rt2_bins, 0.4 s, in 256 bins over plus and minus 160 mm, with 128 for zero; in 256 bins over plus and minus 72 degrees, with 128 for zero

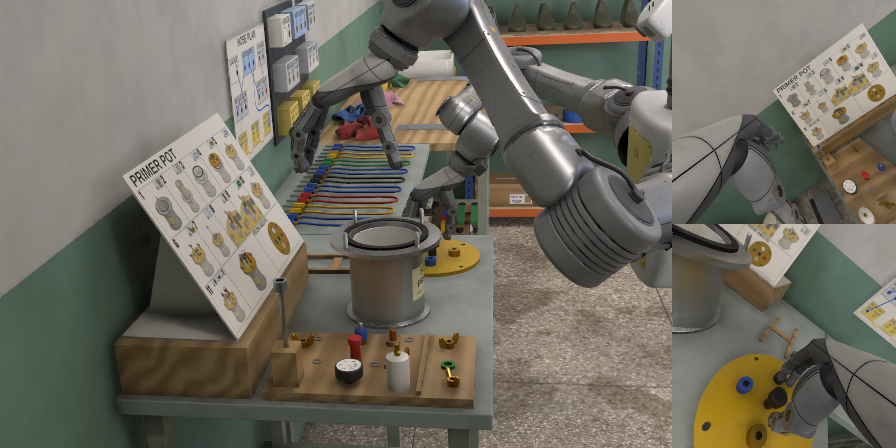R 494 -215 56, 0 0 -100, 100 1 0, 45, tips 14 20 134, 26 81 136, 7 82 136, -11 43 71. L 553 386 388, 0 0 -100, -100 0 0, 104, tips 9 10 133, 25 -112 135, 6 -113 135, -11 -113 131. Base. Camera 365 1463 687, 18 -92 -34, -98 -17 -6

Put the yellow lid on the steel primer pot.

0 128 128 123 128 128 128 143 128 128 128 128 128 128 128 128 128 128 128 128 128 128 128 128 128 128 0 128 128 128 128 128 128 128 128 128 128 128 128 128 128 128
